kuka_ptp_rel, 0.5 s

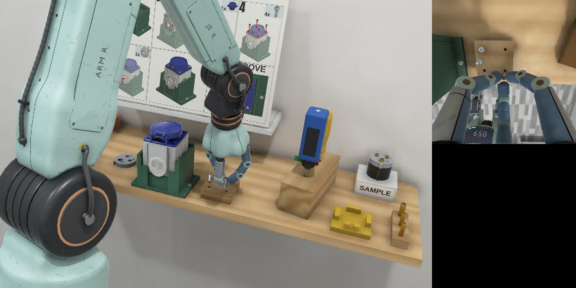R joints 20 7 129 19 25 84, 364 -122 60, 21 0 -98, -49 -87 -11, 8, tips 0 -13 146, 11 7 146, -9 5 145. Torso joints 205. Base. Camera -482 -350 591, 85 26 -46, 32 -95 6

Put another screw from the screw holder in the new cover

PTP_REL {A1 -4.68, A2 -11.16, A3 -1.55, A4 -0.16, A5 14.20, A6 -17.38}
GRIP(5.5)
